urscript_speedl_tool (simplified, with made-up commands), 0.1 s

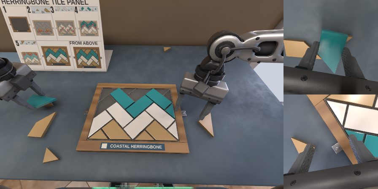R 159 347 194, -12 96 -27, -92 -1 38, 71. L -382 347 242, 0 100 0, 19 0 98, 47. Base. Head 0 53. Camera 408, 0 80 61, 100 0 0

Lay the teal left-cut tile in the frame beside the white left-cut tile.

right: speedl(in_tool([-0.010, -0.179, 0.011, 0.15, 0.30, -0.41]), a=5)
right: rq_move(90)
left: speedl(in_tool([-0.147, 0.070, 0.002, 0.00, 0.00, 1.50]), a=5)
left: rq_move(169)
set_base([0.000, 0.000, 0.00])
set_head([0.00, 0.00])
